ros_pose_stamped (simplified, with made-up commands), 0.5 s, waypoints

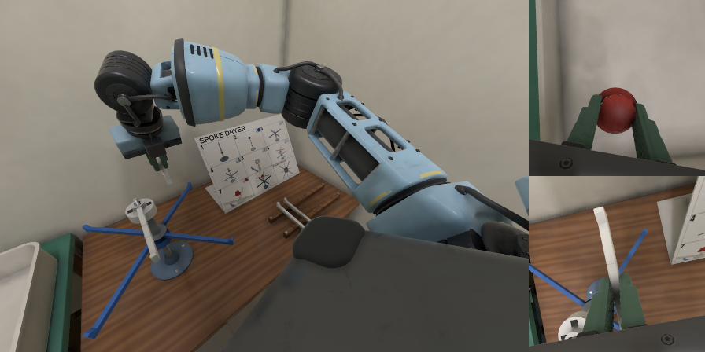R 617 -178 1049, 37 -7 -93, -19 -98 0, 9. L 554 417 935, 37 -18 -91, -45 -89 -1, 34. Base. Head -50 38. Camera 179 -66 1298, 51 -60 -61, -76 -65 0
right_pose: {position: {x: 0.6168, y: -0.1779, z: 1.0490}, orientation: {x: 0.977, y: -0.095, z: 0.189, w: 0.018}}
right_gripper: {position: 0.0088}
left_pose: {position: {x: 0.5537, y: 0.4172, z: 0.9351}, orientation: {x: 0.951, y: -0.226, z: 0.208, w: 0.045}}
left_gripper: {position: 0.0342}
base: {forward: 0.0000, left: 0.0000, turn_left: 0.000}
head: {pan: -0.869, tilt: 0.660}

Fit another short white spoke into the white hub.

right_pose: {position: {x: 0.6385, y: -0.1198, z: 1.0408}, orientation: {x: 0.977, y: -0.095, z: 0.188, w: 0.017}}
right_gripper: {position: 0.0000}
left_pose: {position: {x: 0.5537, y: 0.4172, z: 0.9352}, orientation: {x: 0.950, y: -0.224, z: 0.211, w: 0.045}}
left_gripper: {position: 0.0219}
base: {forward: 0.0001, left: 0.0000, turn_left: 0.000}
